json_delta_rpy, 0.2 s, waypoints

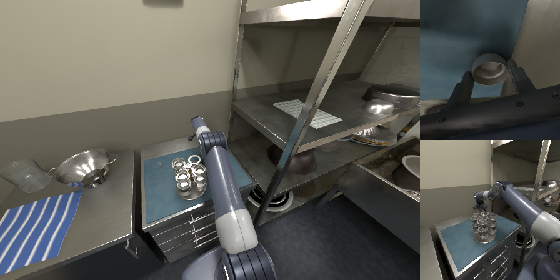R 738 -154 40, 11 -32 -94, 94 35 -1, 56. Base. Camera 22 120 671, 73 -30 -61, -38 -93 0

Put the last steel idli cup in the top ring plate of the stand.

{"arm": {"position": {"x": 0.5, "y": 0.3, "z": 6.4}, "rotation": {"roll": 0.5, "pitch": 0.3, "yaw": -0.5}, "grip": 0.40}, "base": {"forward": 0.1, "left": 0.0, "turn_left": 0.0}}
